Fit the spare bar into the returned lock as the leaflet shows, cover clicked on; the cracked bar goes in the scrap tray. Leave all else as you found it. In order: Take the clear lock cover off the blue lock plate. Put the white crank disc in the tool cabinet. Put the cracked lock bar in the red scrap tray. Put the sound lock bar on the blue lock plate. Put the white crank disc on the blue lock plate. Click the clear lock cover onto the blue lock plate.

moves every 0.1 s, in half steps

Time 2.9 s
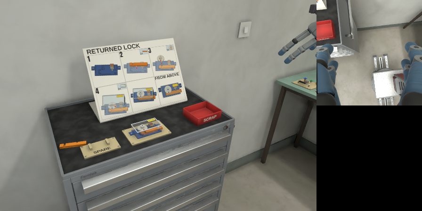C529 R626558454483585549593497538126t518426647i518574647m482574647r482426647e688452364

hold
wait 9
B500496500
B500486500
B500472500
B500458500
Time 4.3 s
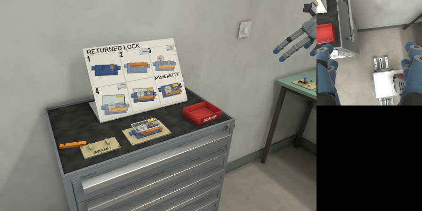C529 R622558461482585550593497538126t518426647i518574647m482574647r482426647e685452369

B500447500
B500440500
B500436500
B500436501
B500440501
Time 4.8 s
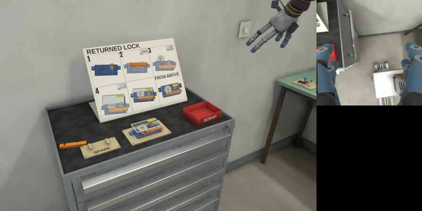C529 R607558489482585549593497538126t518426647i518574647m482574647r482426647e671452396

B500448500
B500458500
B500471500
B500485500
hold
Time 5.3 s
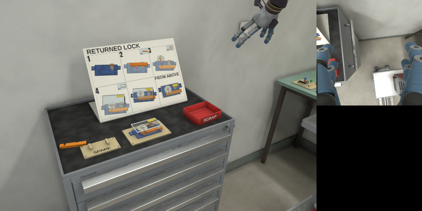C529 R599558504483585549593497538126t518426647i518574647m482574647r482426647e661452413

hold
hold
hold
hold
R493506488501494502500t500502500i500498500m500498500r500502500
R484512472501488502500t500505500i500495500m500495500r500505500
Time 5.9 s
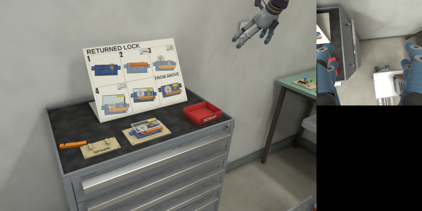C529 R598559501481585549592498540126t518428647i518572647m482572647r482428647e662452413

R472520454500480504500t500508500i500492500m500492500r500508500
R460530440501474506500t500510500i500490500m500490500r500510500
R447538431501468506500t500510500i500490500m500490500r500510500
R439542429502464508500t500508500i500489500m500490500r500510500
R434542432500462509500t500506500i500496500m500496500r500504500
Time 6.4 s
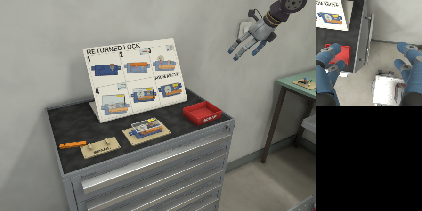C529 R585567485464583543578501563099t518442647i518557647m482557647r482443647e661452412

R435540438500464509500t500505500i500496500m500496500r500504500
R450532457501474506500t500503500i500501500m500501500r500499500
R468522472500484504500t500505501i500483500m500483500r500517500
R479514482499488503500t500497500i500500499m500500499r500500499
R481512486499490503500t500499499i500500499m500499499r500501499
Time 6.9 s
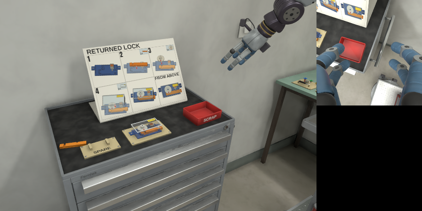C529 R574573477453581536565504576088t518446647i518550647m482550647r482450647e656453416

R481512486499490503500t500500499
R480512488501490502500
R481512490501492502500
R479512487502490503500
R460522474503482505500
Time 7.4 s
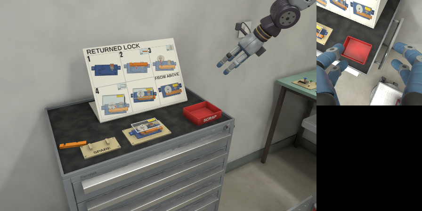C529 R569576473448580531557505582090t518447647i518553646m482552646r482448646e651453419

R436536463502470508500
R419542458502464508500
R419544458500462509500
R418544461500462509500
R416544465500462509500
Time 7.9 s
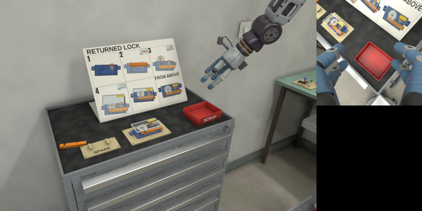C529 R548587463436575514528506596090t518447647i518553646m482552646r482448646e633458428

R414542466502462508500
R412542467500460509500
R412542467500460509500
R413544468500462509500
R414542466501462511500
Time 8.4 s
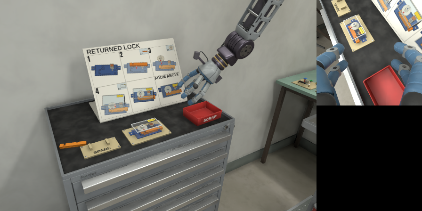C529 R525598454430571492494505600090t518447647i518553646m482552646r482448646e612470437

R414542466500462509500
R414542466502462508500
R416542465502462508500
R422540463500464509500
R431534467500468509500
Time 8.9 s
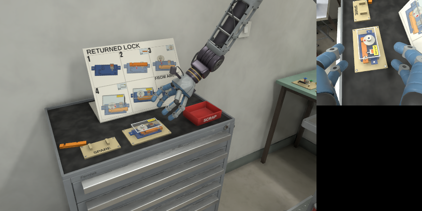C529 R503608444431566470461502592090t518447647i518553646m482552646r482448646e593486442

R449526474501476506500
R466518480500484504500
R482510489499492503500
hold
hold
hold
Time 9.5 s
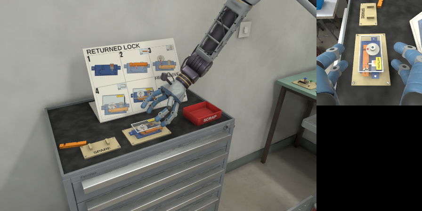C529 R497612440433564463452500588090t518447647i518553646m482552646r482448646e587493443

R492506498t500506500i500496500m500496500r500504500
R483512494t500509499i500493500m500493500r500507500
R482522492502502499500t500512495i500490498m500490497r500510497
R485528494t500509494i500489493m500489492r500511492
R491534496t500505494i500488489m500489488r500511488
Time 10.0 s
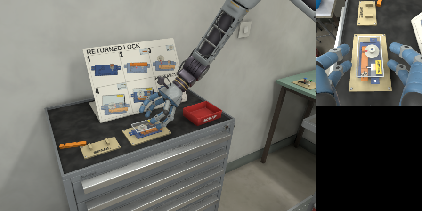C529 R493616439433565464452500588067t518460642i518542644m482541643r482459643e583496442

R495534498t500505493i500489487m500490488r500510488
R497526499t500507490i500495493m500496493r500504493
R498518501t500509492i500496495m500501502r500499502
R500512500t500506497i500501500m500498500r500503500
R497508499t500506504i500490497m500486496r500514496
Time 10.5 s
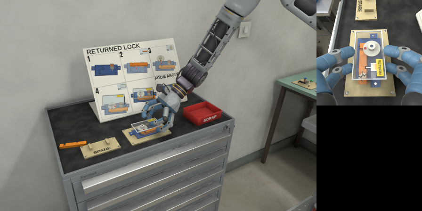C529 R492622439433565464452500588045t518470631i518531632m482536635r482463635e580501443

R496504497t500510505i500477491m500472487r500529487
Rt500521498i500466482m500462478r500539478
R497502499t500521494m500461477r500540477
R497502499t500488502i500516507m500492498r500509498
Rt500481499i500528513m500494498r500507498
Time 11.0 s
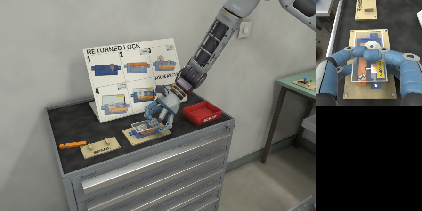C529 R492622438433565464452500588000t518488632i518503619m482533632r482466632e580502443

Rt500483498m500493497r500508497
Ri500512503m500491497r500510496
Rr500511497
Rm500489497r500512496
Rr500513496
Rm500488497r500514496
Rm500487497r500515496
R498498501m500486496r500516495
R498496501m500485496r500517495
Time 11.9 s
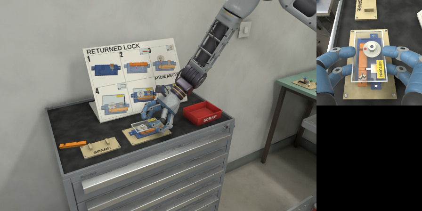C529 R492622438433565464453500588041t518471630i518529630m482534631r482465631e580502442

R498494501m500484496r500518495
R500492500m500484495r500519494
R500492500m500483495r500520494
R500492500m500482495r500521494
R500492500m500481494
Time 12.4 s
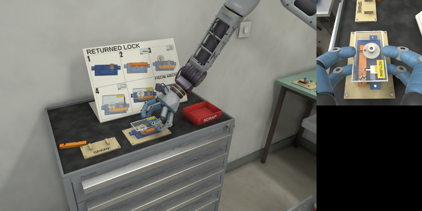C529 R491621438433565464453500588041t518471630i518529630m482534632r482466631e581500442

R500490500m500480493r500522493
R500484500m500479493
R502478499m500478492r500523492
R500478500m500477492
R499484498m500476491r500524491
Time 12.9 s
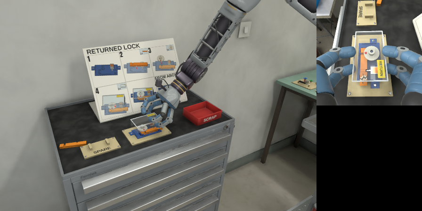C529 R492616438433565464453500588041t518471630i518529630m482534632r482467631e582497441

R499492498
R500496500m500475490r500525490
Rm500474490r500526490
Rm500473489
Rr500527489
R505498509498502501500m500472488
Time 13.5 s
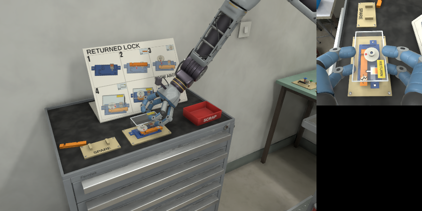C529 R491615438433565464452500588041t518471630i518529630m482534631r482467631e583497441

R513494523m500471488r500528488
R526492547500508500500m500470487
R538496568500516500500r500529487
R550506584499522503500m500469486
R554514591499524503500r500530486
